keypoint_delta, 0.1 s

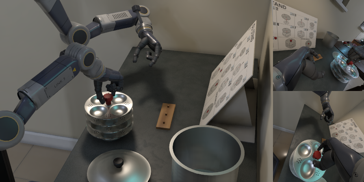R -115 731 1071, 0 100 -1, 61 0 79, 23, tips 15 20 124, 15 74 125, 6 43 73, -10 41 63, -22 40 57. L 7 721 1285, -43 50 -75, -87 0 49, 33, tips 15 -14 124, 15 -80 125, 7 -44 74, -10 -40 66, -21 -39 60. Base. Camera 884, -1 55 83, 100 3 0

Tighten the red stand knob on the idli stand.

R501500499515499489482499514t500501500i499501500m500500501r500500502l500500501 L500500500496500502504500498t500500500m500500500r500500500l500500500 B500500500
